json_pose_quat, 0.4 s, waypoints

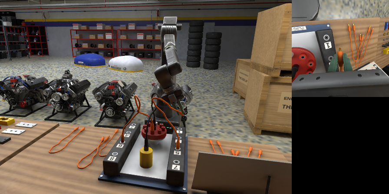R 478 140 208, -1 46 -89, 3 89 46, 15. Base. Camera 1448 170 577, -93 -21 -29, -22 98 1
{"arm": {"position": [0.478, 0.140, 0.208], "rotation": [0.007, -0.012, -0.972, -0.235], "gripper": 0.015}, "base": [0.000, 0.000, 0.000]}

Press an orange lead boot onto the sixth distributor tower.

{"arm": {"position": [0.445, 0.062, 0.233], "rotation": [-0.184, 0.095, -0.943, -0.260], "gripper": 0.000}}
